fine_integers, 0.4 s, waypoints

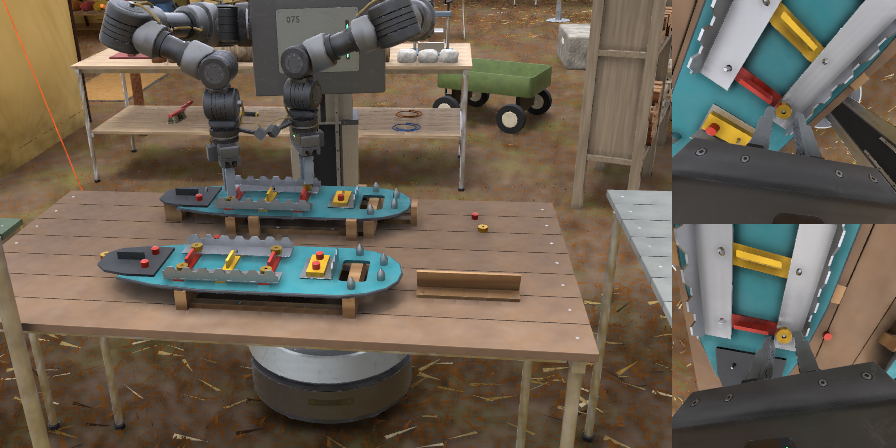R 459 -215 95, 0 0 -100, 95 30 0, 27. L 392 -34 94, 0 0 -100, -95 -30 0, 27. Base. Camera 2114 62 734, -91 -1 -41, 0 100 -3
45895,-21504,9472,-18564,-25342,-5,2745,39164,-3437,9449,25305,-18562,-13,2732,0,0,0

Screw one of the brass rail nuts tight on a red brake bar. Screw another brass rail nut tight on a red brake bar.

45953,-21544,9492,-4272,-31106,-1,2745,39246,-3490,9437,31153,-4286,-22,2732,11,0,0
